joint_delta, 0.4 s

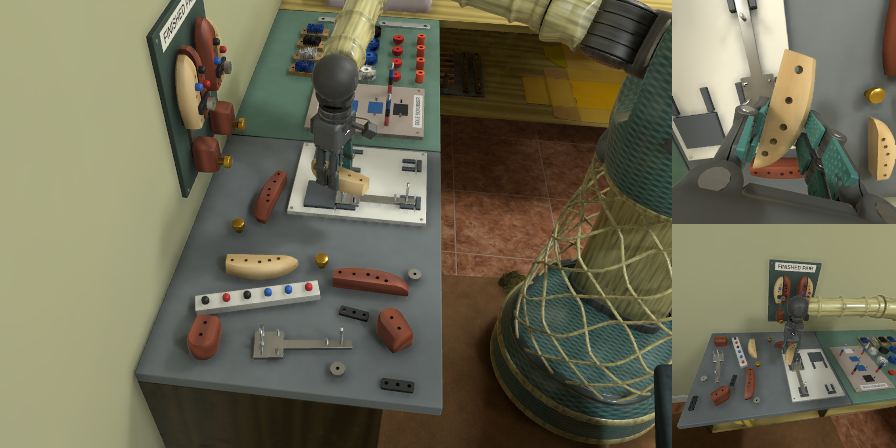R joints 123 81 54 111 -86 -86 -72, 616 -541 118, 0 1 -100, 98 18 0, 42. Torso joints 589. Base. Camera 1351 99 953, -53 -46 -71, -66 75 2

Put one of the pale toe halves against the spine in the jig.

R501508490486496503272490 B500500500
